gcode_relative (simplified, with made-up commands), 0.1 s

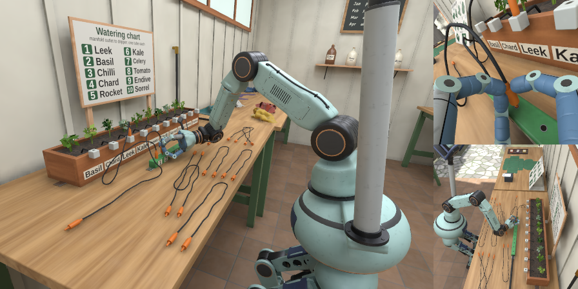R 580 17 64, 57 81 -13, 43 -42 -80, 6, tips 0 -9 130, 12 8 133, -10 -1 131. Base. Camera 60 762 418, 33 -88 -35, -93 -37 6

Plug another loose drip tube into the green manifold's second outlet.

G91 G1 X1.2 Y-0.3 Z-4.0 A0.0 B0.0 C0.0 S0.0
